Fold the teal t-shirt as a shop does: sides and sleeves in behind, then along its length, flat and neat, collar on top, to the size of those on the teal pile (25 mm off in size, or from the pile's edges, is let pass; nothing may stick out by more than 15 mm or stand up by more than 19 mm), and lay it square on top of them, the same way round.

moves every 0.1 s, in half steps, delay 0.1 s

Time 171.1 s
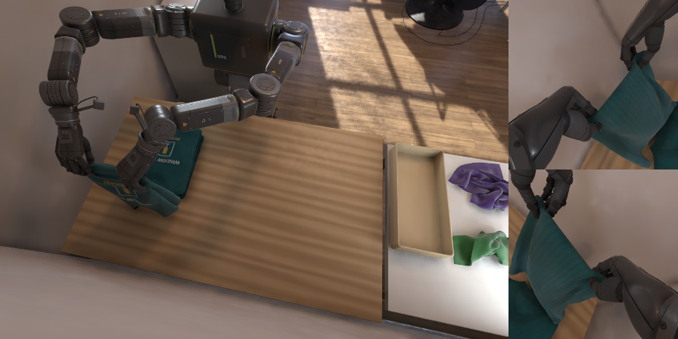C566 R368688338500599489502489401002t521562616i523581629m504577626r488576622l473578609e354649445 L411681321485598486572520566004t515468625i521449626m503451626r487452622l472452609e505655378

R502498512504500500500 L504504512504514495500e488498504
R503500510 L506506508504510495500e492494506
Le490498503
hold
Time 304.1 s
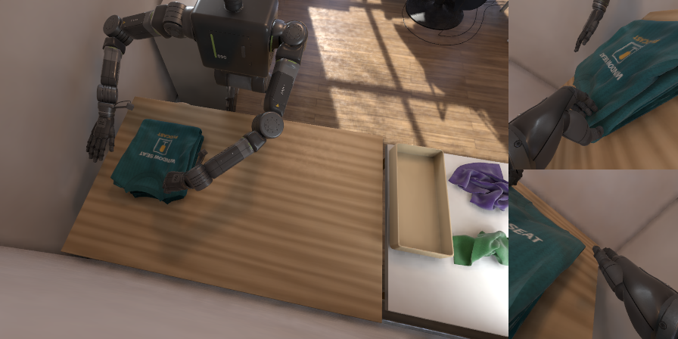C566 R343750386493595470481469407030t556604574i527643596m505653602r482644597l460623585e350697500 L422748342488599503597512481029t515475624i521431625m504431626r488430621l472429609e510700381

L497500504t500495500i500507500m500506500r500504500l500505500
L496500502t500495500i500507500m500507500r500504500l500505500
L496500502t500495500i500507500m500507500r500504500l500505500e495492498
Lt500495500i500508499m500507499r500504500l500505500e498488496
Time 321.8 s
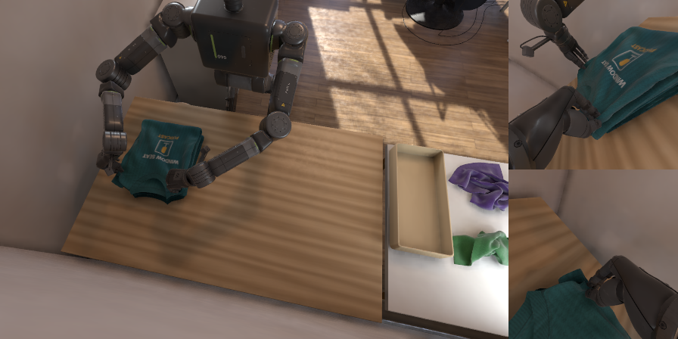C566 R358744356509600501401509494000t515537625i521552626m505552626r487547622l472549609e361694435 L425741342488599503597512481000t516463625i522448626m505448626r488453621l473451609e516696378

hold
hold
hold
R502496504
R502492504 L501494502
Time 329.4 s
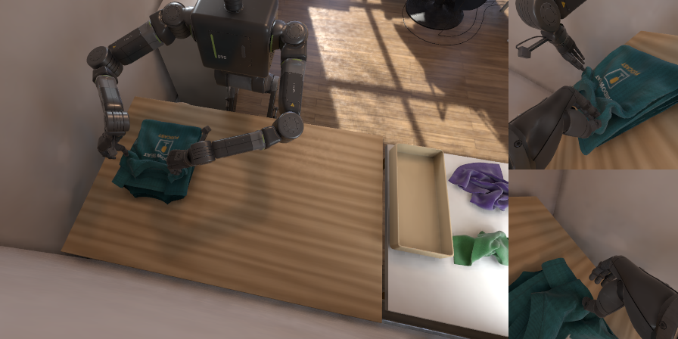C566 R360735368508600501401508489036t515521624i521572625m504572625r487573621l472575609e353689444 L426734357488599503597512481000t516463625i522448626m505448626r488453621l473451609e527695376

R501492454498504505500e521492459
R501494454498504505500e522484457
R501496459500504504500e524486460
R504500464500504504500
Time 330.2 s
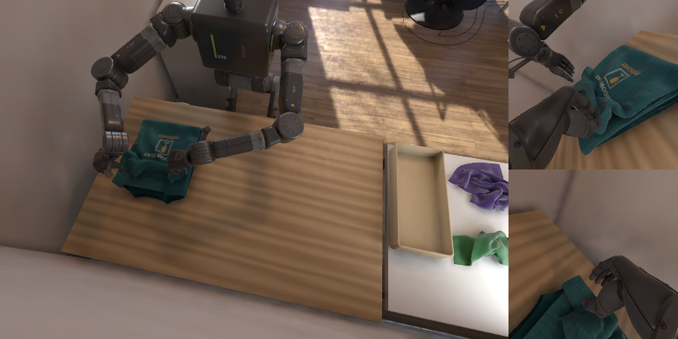C566 R360736351503600501400503496036t515521624i521572625m504572625r487573621l472575609e363687428 L426734357488599503597512481000t516463625i522448626m505448626r488453621l473451609e527695376

R506512481499504503500
R506510486499504503500
R505504493
R504500498
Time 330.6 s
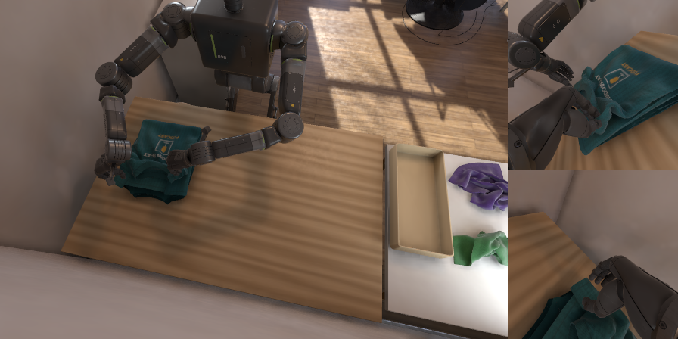C566 R361739346501600501400501498036t515521624i521572625m504572625r487573621l472575609e368688424 L426734357488599503597512481000t516463625i522448626m505448626r488453621l473451609e527695376

hold
hold
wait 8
R504498503501502502500i500499500r500499500l500499500
R505500502500506504500r500497500l500497500
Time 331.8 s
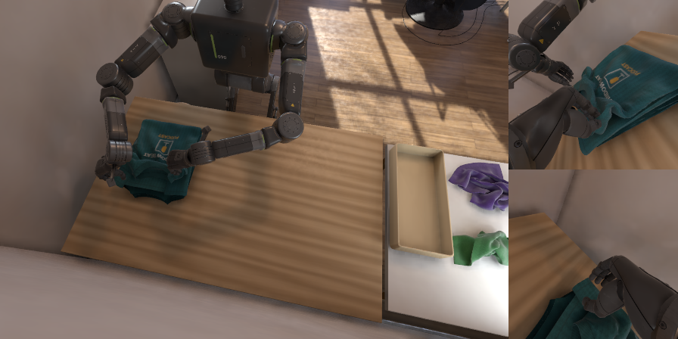C566 R361739345500600500400500499036t515521624i521572625m504572625r487573621l472575609e368688423 L426734357488599503597512481000t516463625i522448626m505448626r488453621l473451609e527695376

R507502501500508504500t500508499i500496499m500499500e510492488
R508504502500508504500t500501500i500498500
R508506502501510506500t500504500i500498500e513492486
R509510504501512506500t501513497i500492498m500496499
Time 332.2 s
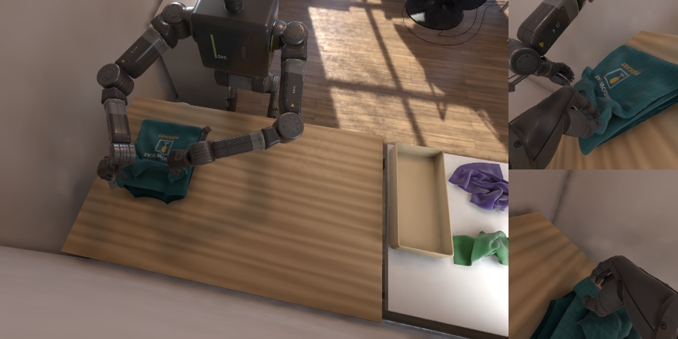C566 R362740345497600501400497504031t515525624i521569625m504572625r487570621l472572609e370687422 L426734357488599503597512481000t516463625i522448626m505448626r488453621l473451609e527695376

R508512502499512507500t500499500i500499500m500500501e517498484
R506516503499510507500t500507499i500496500m500497500e515500485
R505514504501510506500t499493502i500505501m500500501
R505516504501508506500
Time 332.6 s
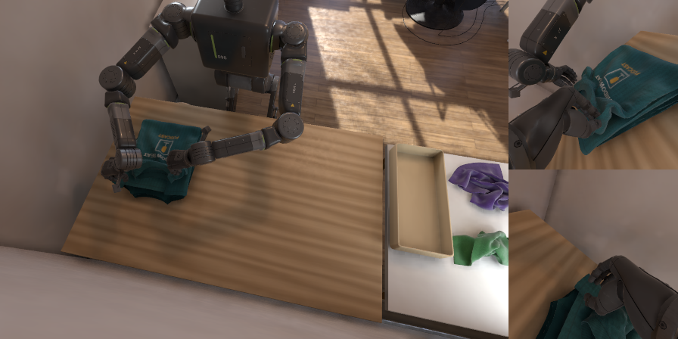C566 R362744346492600501401492513022t516530623i521565625m504569625r487570621l472572609e372686419 L426734357488599503597512481000t516463625i522448626m505448626r488453621l473451609e527695376

R502518504
R505520504500502500500
R503518505
R502514504
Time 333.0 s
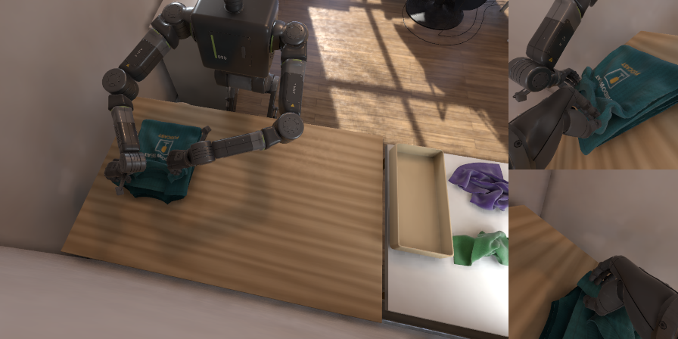C566 R363749346490600502402490516030t515525624i521570625m504570625r487570621l472572609e375688418 L426734357488599503597512481000t516463625i522448626m505448626r488453621l473451609e527695376

R501508502
hold
hold
Rt501498501
hold
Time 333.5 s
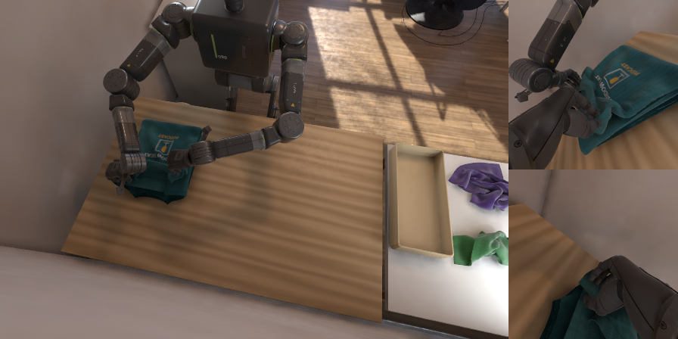C566 R363749346491600502402491516029t514526624i521570625m504570625r487570621l472572609e375689417 L426734357488599503597512481000t516463625i522448626m505448626r488453621l473451609e527695376

hold
Rt501497501
Rt501501501i500499501m500497500r500497500l501497500
R502506504t501504500i500496500m500495499r500495500l501495500
R504504503t501505500m500495500l500495500
R504504503t501505500i500494500m500495500r500495500l500495500
R504502503t501505500m500495500r500495500l500495500
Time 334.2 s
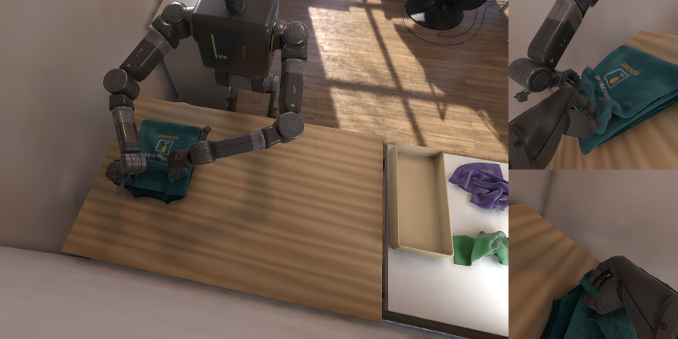C566 R363749346491600502402491516024t514528624i521567625m504566625r487566621l473568609e375689417 L426734357488599503597512481000t516463625i522448626m505448626r488453621l473451609e527695376

Rt501505500i500495500m500495500r500495500l500494500
R502500504t501506500i500494500m500495500r500495500l500495500
R504500503t501506500i500494500m500495500r500495500l500494500
R504500503t500507500i500494500m500495500r500495500l500494500
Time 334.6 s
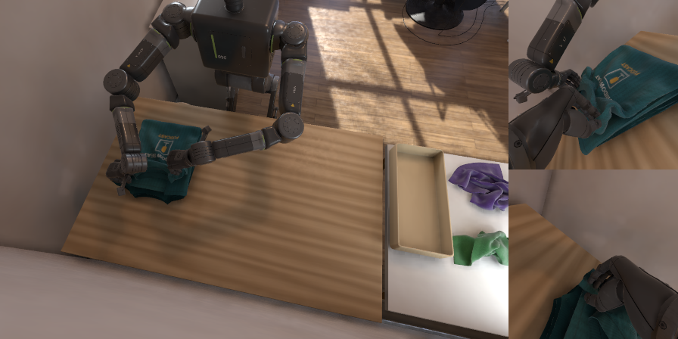C566 R364749346491600502402491516015t515531625i521562626m504560626r487560622l472561609e375689417 L426734357488599503597512481000t516463625i522448626m505448626r488453621l473451609e527695376

R504500503t500507499i500493499m500494499r500495500l500494500
R504500503t500508499i500493499m500494499r500495500l500494500
Rt500508499i500494499m500494499r500495500l500494500
Ri500495500m500495500r500495500l501495500
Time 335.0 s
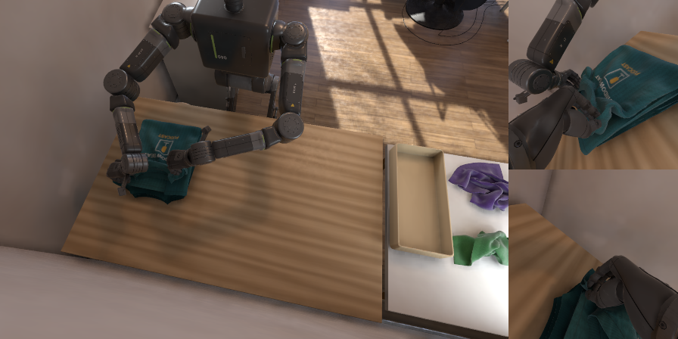C566 R364749346491600502402490516002t515538625i521554626m504554625r487554622l472554610e375689417 L426734357488599503597512481000t516463625i522448626m505448626r488453621l473451609e527695376

Rt501508499i500494499m500495500r500495500
Rt500503499i500493498m500495500
Rt502517494i499490496m500496498
Rt503531487i498483493m501493496
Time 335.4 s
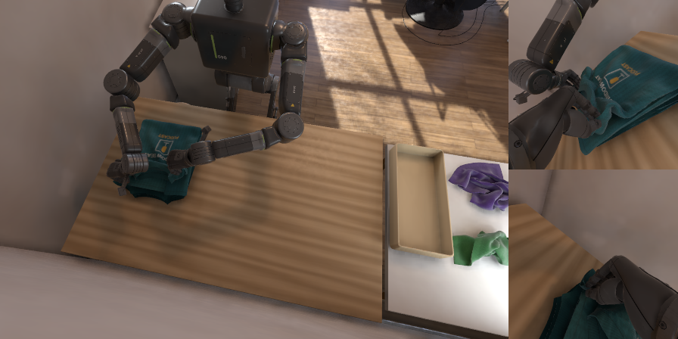C566 R364749346490600502402490516000t515539626i522552626m504550626r487548622l473549610e375689417 L426734357488599503597512481000t516463625i522448626m505448626r488453621l473451609e527695376

Rt505541479i497478490m501491494
hold
Ri502477489
hold
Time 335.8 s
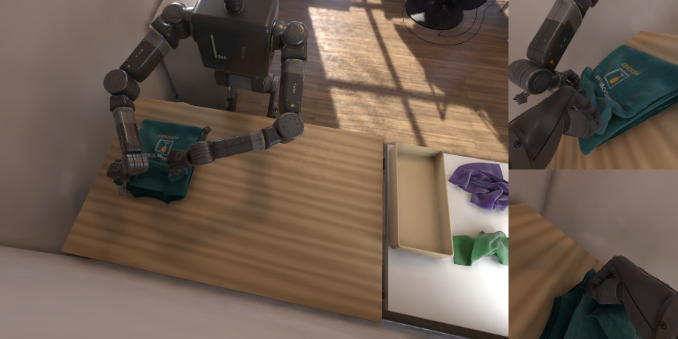C566 R365749346490600502402490516000t513542625i520553626m505546623r487547622l473549610e375689417 L426734357488599503597512481000t516463625i522448626m505448626r488453621l473451609e527695376

hold
Ri498476489
hold
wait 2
R503498501
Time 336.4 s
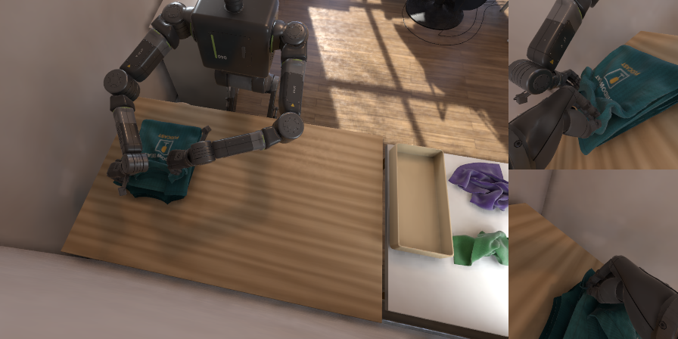C566 R365749346490600502402490516000t514543625i522553626m505545623r487547622l473549610e375689417 L426734357488599503597512481000t516463625i522448626m505448626r488453621l473451609e527695376

R506496499
R508494498
R509492500
R511490499
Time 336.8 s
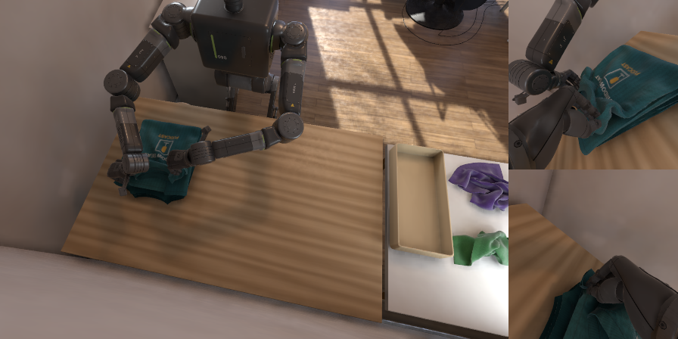C566 R365749346491600502402490516000t515544624i522553627m505545623r487547622l473549610e376689417 L426734357488599503597512481000t516463625i522448626m505448626r488453621l473451609e527695376

R511488499
R509490500
R509492500
hold
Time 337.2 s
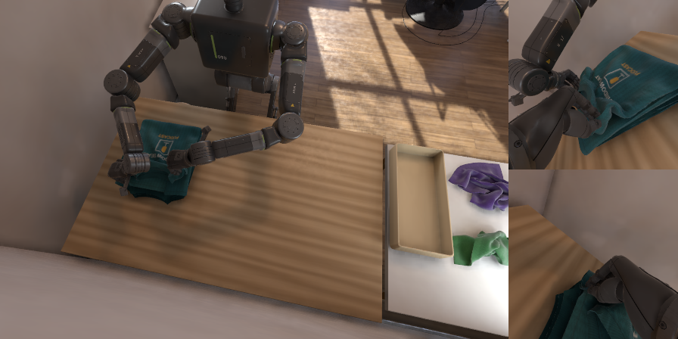C566 R367747345491600502402490516000t514546624i522553627m504545623r487547622l473549610e376688416 L426734357488599503597512481000t516463625i522448626m505448626r488453621l473451609e527695376

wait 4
R504498503
R505498502
R509498500
R511498499
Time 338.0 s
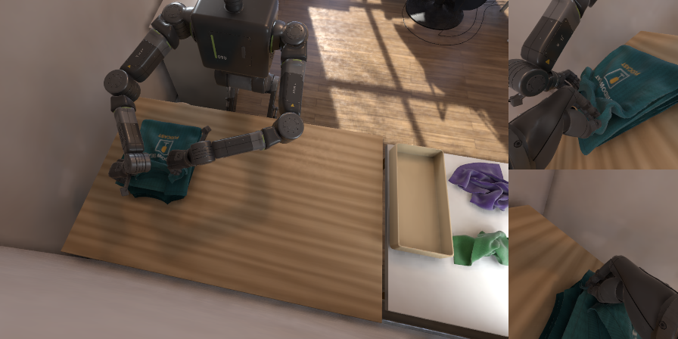C566 R368747345491600502402490516000t514546624i522553627m504546623r487547622l473549610e377688416 L426734357488599503597512481000t516463625i522448626m505448626r488453621l473451609e527695376

R511500499
R511500499
R511498499
R511498499
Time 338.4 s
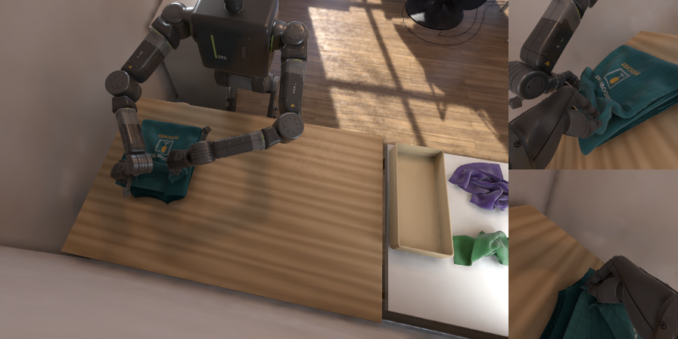C566 R370747345491600502402490516000t514546624i522553627m504546623r487547622l473549610e378689415 L426734357488599503597512481000t516463625i522448626m505448626r488453621l473451609e527695376

R511498499
R511500499
R509500500
R507498501
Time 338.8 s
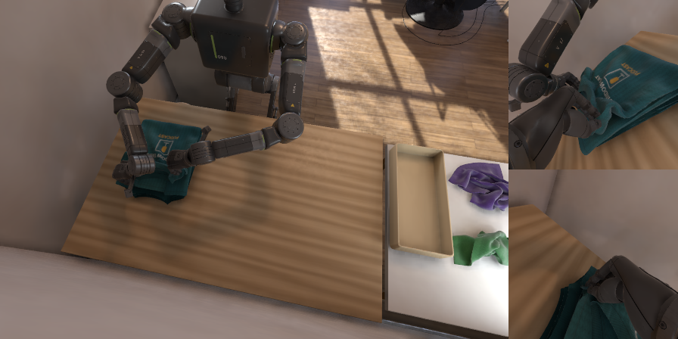C566 R372748344491600502402490516000t514546624i522553627m504546623r487547622l473549610e379689414 L426734357488599503597512481000t516463625i522448626m505448626r488453621l473451609e527695376

R505496502
hold
hold
hold
R503500501
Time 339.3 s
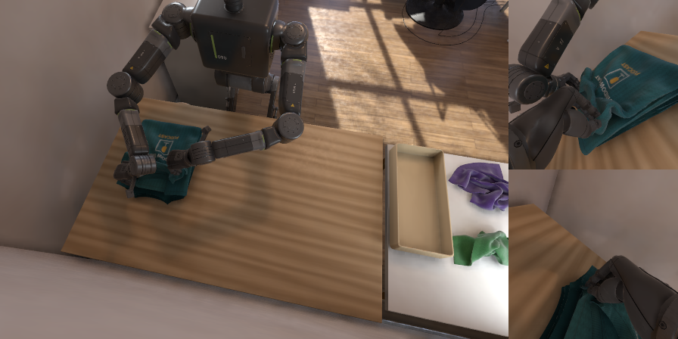C566 R372748344491600502402490516000t514546624i522553627m504546623r487547622l473549610e379689414 L426734357488599503597512481000t516463625i522448626m505448626r488453621l473451609e527695376

hold
R501502502
hold
hold
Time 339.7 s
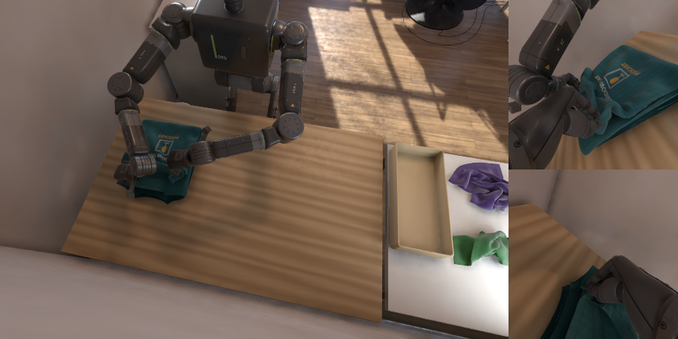C566 R372748344491600502402490516000t514546624i522553627m504546623r487547622l473549610e380689414 L426734357488599503597512481000t516463625i522448626m505448626r488453621l473451609e527695376

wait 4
Rt505530484i497480491m500497498r500502500l499502500
R501498502t503511494i498495498m500507501r500508500l499507500
R499498503t501489500i499508499m500514502r499520502l498516501
R499496503t502481501i499513499m500516502r500515500l500516500
R499496503t501477501i499513498m500513502r501508499l501510500
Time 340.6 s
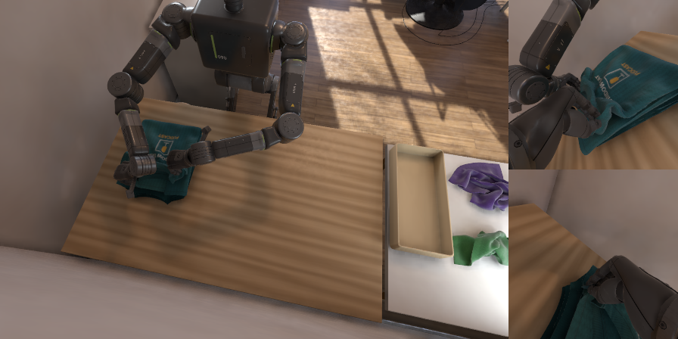C566 R372749344491600502402490516000t514546623i522557627m504550623r487556622l471556610e380689414 L426734357488599503597512481000t516463625i522448626m505448626r488453621l473451609e527695376

Rt500485501m500513501r501505499l501506499
R499496503t500495500i500503500l501504499
Ri500499500m500504500
Rl500502500
